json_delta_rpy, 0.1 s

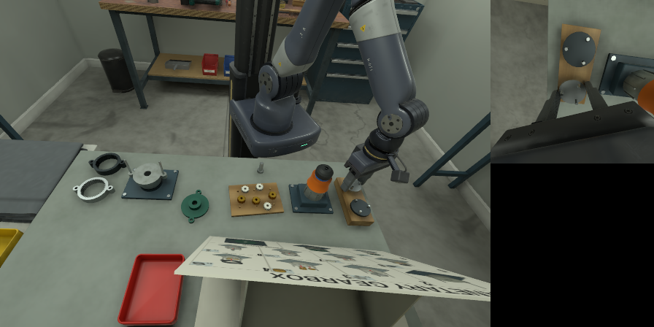R 420 76 46, 0 0 -100, 5 -100 0, 50. Base. Camera 639 -370 522, -60 29 -75, 36 93 7

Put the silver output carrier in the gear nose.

{"arm": {"position": {"x": 0.0, "y": 0.3, "z": 5.7}, "grip": 0.36}}
